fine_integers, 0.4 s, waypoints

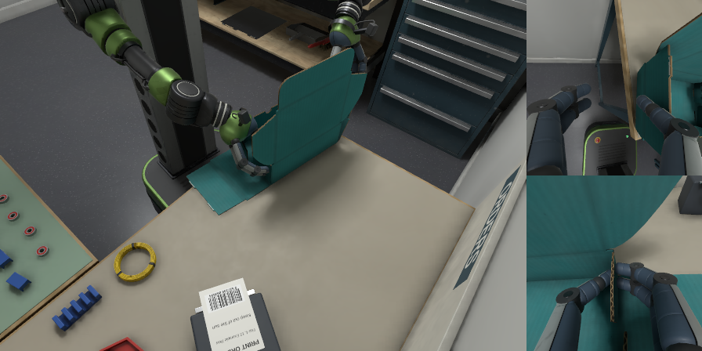R 534 -121 859, 87 0 -49, -1 -100 -3, 0, tips 0 -6 143, 12 8 141, -12 8 141. L 490 203 922, 50 -25 -83, -6 -97 25, 64, tips 0 41 146, 12 -40 147, -12 -40 147. Base. Camera 885 -462 1447, -45 43 -78, 67 74 2
53366,-12116,85852,-26963,349,-15782,0,0,-593,14314,1151,824,14097,-1152,792,14145,49024,20338,92193,27775,101,7607,6381,0,4065,14590,1152,-4042,14693,-1152,-4009,14690,0,0,0

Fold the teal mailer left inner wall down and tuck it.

53307,-12175,84953,-26972,369,-15752,0,0,1023,13475,1152,-584,13401,-1152,-512,13524,50788,13141,93010,27397,258,9878,3746,0,2114,14242,1151,-2402,14499,-1151,-2375,14496,6,-20,-5
